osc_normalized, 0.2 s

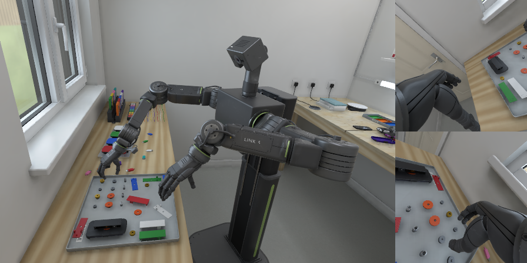R 628 -139 892, -1 0 -100, 98 21 -1, 43, tips 12 12 104, 20 67 105, 5 67 105, -8 34 55, -18 33 50. L 476 273 1082, 0 0 -100, -100 0 0, 81, tips 13 10 103, 18 -89 104, 3 -90 105, -11 -90 102, -24 -88 86. Base. Camera 692 779 1525, -42 -81 -42, -90 43 8

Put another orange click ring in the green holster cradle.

[0.028, 0.160, -0.114, -0.003, 0.000, 0.038, -0.07, 0.000, 0.000, 0.000, 0.000, 0.000, 0.000, 0.000, 0.000, 0.000, 0.000, 0.000, 0.000, 0.000, 0.000, 0.000, 0.000, 0.002, -0.001, 0.000, 0.000, 0.000, -1.00, 0.000, 0.000, 0.000, 0.000, 0.000, 0.000, 0.000, 0.000, 0.000, 0.000, 0.000, 0.000, 0.000, 0.000, 0.000, 0.000, 0.000, 0.000]
